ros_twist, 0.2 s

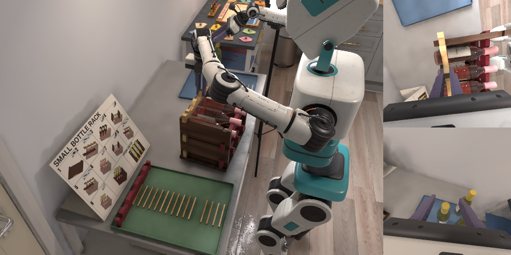R 613 -447 272, 74 20 -64, 26 -97 0, 72. L 514 -29 245, 0 0 -100, -100 3 0, 15. Base. Camera 132 1050 1060, 28 -69 -67, -93 -36 -1

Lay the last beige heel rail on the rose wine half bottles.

right_twist: {linear: {x: 0.000, y: 0.000, z: 0.000}, angular: {x: 0.00, y: 0.00, z: 0.00}}
right_gripper: {position: 0.072}
left_twist: {linear: {x: 0.000, y: 0.001, z: -0.036}, angular: {x: -0.02, y: 0.04, z: 0.00}}
left_gripper: {position: 0.000}
cmd_vel: {linear: {x: 0.000, y: 0.000}, angular: {z: 0.00}}
